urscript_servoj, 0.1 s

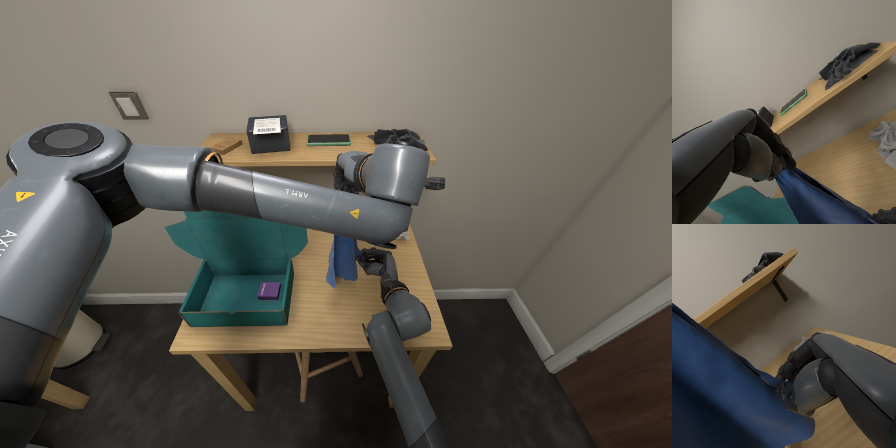R joints -10 -3 -21 104 -16 -20 89, 589 -67 925, 59 75 -31, 79 -61 1, 0, tips 17 44 120, 24 55 124, 6 54 123, -13 52 121. L joints 97 35 -86 110 43 -101 108, 589 -36 1147, 34 18 -92, -89 -25 -37, 0, tips 12 -51 121, 23 -44 122, 6 -57 129, -13 -47 121. Torso joints 699. Base. Head 0 42. Camera 134 0 1461, 74 0 -67, 0 -100 0
servoj([-0.1730, -0.0508, -0.3729, 1.8080, -0.2798, -0.3483, 1.5517]) # right
rq_move(255) # right
set_thumb([0.017, 0.044, 0.120]) # right
set_index([0.024, 0.055, 0.124]) # right
set_middle([0.006, 0.054, 0.123]) # right
set_ring([-0.013, 0.052, 0.121]) # right
servoj([1.6910, 0.6189, -1.5029, 1.9163, 0.7577, -1.7634, 1.8874]) # left
rq_move(255) # left
set_thumb([0.012, -0.051, 0.121]) # left
set_index([0.023, -0.044, 0.122]) # left
set_middle([0.006, -0.057, 0.129]) # left
set_ring([-0.013, -0.047, 0.121]) # left
set_torso([0.699])
set_base([0.000, 0.000, 0.0000])
set_head([0.0002, 0.7335])

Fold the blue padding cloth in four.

set_thumb([0.020, 0.061, 0.112]) # right
set_index([0.023, 0.041, 0.118]) # right
set_middle([0.006, 0.049, 0.121]) # right
set_ring([-0.013, 0.051, 0.121]) # right
set_thumb([0.020, -0.072, 0.110]) # left
set_index([0.022, -0.034, 0.117]) # left
set_middle([0.006, -0.038, 0.119]) # left
set_ring([-0.013, -0.048, 0.121]) # left
set_base([0.000, 0.000, 0.0001])
set_head([-0.0016, 0.7333])
